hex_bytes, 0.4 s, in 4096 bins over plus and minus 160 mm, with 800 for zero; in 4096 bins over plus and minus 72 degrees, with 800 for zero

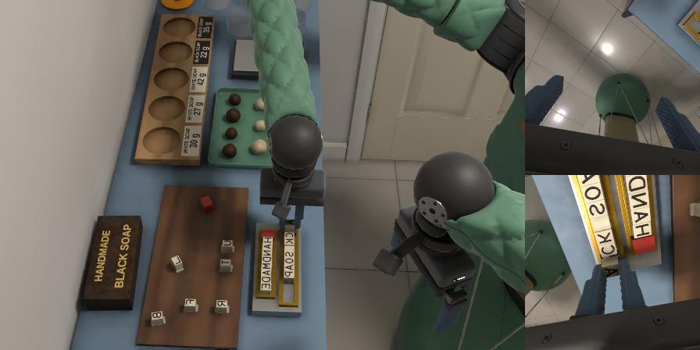R 59 983 743, 0 100 0, -100 0 3, 17. L 221 787 481, 0 100 0, -36 0 93, 110. Camera 1038, 1 76 66, 100 -1 0

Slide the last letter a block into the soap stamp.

8047F987B800800800FFF800801800800800800000
